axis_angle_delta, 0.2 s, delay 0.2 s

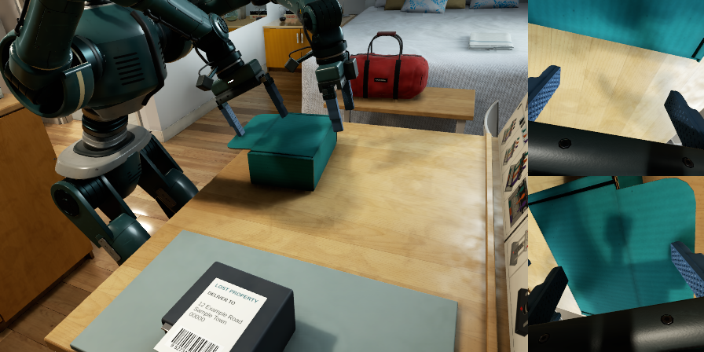R 431 -39 113, 44 1 -90, -90 -1 -44, 109. L 600 29 113, 21 1 -98, 0 100 1, 110. Base. Camera 761 -775 450, -36 78 -51, 93 37 -8

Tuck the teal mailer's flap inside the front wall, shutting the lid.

right position: -0.3 -0.1 -0.4; rotation: -0.03 1.00 -0.02 4.3; gripper: 10.9
left position: -0.5 -0.4 -1.2; rotation: -0.04 1.00 0.00 2.8
base: 0.0 0.0 0.0
